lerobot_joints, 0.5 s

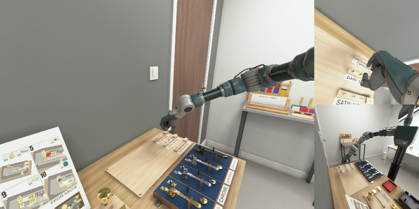R joints 56 60 -82 82 40 -44 59, 598 -373 78, -2 -4 -100, 97 -26 -1, 11, tips 17 27 106, 18 63 108, 6 43 74, -10 40 66, -21 39 59. Torso joints 876. Base. Camera 302 313 484, 45 -84 -30, -88 -48 1
{"j1.pos": 56.5, "j2.pos": 59.8, "j3.pos": -82.1, "j4.pos": 81.8, "j5.pos": 40.0, "j6.pos": -43.6, "j7.pos": 59.2, "grip.pos": 12, "thumb_x.pos": 17.2, "thumb_y.pos": 27.1, "thumb_z.pos": 106.3, "index_x.pos": 17.7, "index_y.pos": 63.1, "index_z.pos": 107.5, "middle_x.pos": 6.1, "middle_y.pos": 43.3, "middle_z.pos": 73.5, "ring_x.pos": -10.0, "ring_y.pos": 40.3, "ring_z.pos": 65.6, "little_x.pos": -21.1, "little_y.pos": 38.7, "little_z.pos": 59.4, "t1.pos": 876.4, "forward.pos": 0.0, "left.pos": 0.0, "turn_left.pos": 0.0}

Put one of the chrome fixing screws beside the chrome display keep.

{"j1.pos": 59.6, "j2.pos": 45.2, "j3.pos": -84.4, "j4.pos": 56.4, "j5.pos": 52.3, "j6.pos": -33.5, "j7.pos": 39.6, "grip.pos": 5, "thumb_x.pos": 17.4, "thumb_y.pos": 33.0, "thumb_z.pos": 105.0, "index_x.pos": 17.9, "index_y.pos": 59.3, "index_z.pos": 106.3, "middle_x.pos": 6.1, "middle_y.pos": 44.3, "middle_z.pos": 73.6, "ring_x.pos": -10.0, "ring_y.pos": 40.3, "ring_z.pos": 64.6, "little_x.pos": -21.2, "little_y.pos": 38.9, "little_z.pos": 58.0, "t1.pos": 876.3, "forward.pos": 0.0, "left.pos": 0.0, "turn_left.pos": 0.0}
